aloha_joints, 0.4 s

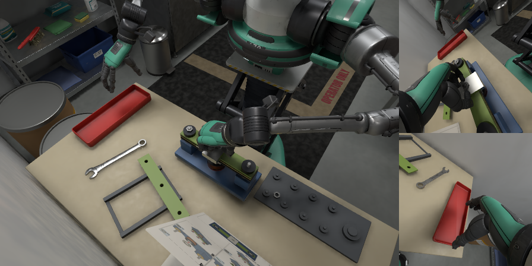R joints 87 102 -80 139 -118 64 -125, 404 -340 957, 0 1 -100, 98 -19 0, 96, tips 15 -12 123, 21 106 124, 4 106 125, -13 107 122, -28 104 102. L joints 105 51 -98 106 119 -59 -45, 447 77 955, -1 1 -100, 4 100 1, 16, tips 17 -25 107, 17 -69 108, 6 -43 74, -10 -40 66, -21 -39 60. Torso joints 233. Base. Camera 772 282 1542, -46 -38 -80, -60 80 -3
[1.830, 0.884, -1.712, 1.851, 2.074, -1.029, -0.784, 0.17, 0.017, -0.025, 0.107, 0.017, -0.069, 0.108, 0.006, -0.043, 0.074, -0.010, -0.040, 0.066, -0.021, -0.039, 0.060, 1.520, 1.778, -1.390, 2.423, -2.055, 1.121, -2.173, 1.00, 0.015, -0.012, 0.123, 0.021, 0.106, 0.124, 0.004, 0.106, 0.125, -0.013, 0.107, 0.122, -0.028, 0.104, 0.102, 0.233, 0.000, 0.000, 0.000]

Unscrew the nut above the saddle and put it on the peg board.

[1.749, 0.579, -1.625, 1.471, 2.248, -1.596, -1.637, 0.17, 0.017, -0.025, 0.107, 0.018, -0.069, 0.108, 0.006, -0.043, 0.074, -0.010, -0.040, 0.066, -0.021, -0.039, 0.060, 1.519, 1.779, -1.390, 2.423, -2.054, 1.120, -2.174, 1.00, 0.015, -0.012, 0.123, 0.021, 0.106, 0.124, 0.004, 0.106, 0.125, -0.013, 0.107, 0.122, -0.028, 0.104, 0.102, 0.233, 0.000, 0.000, 0.000]
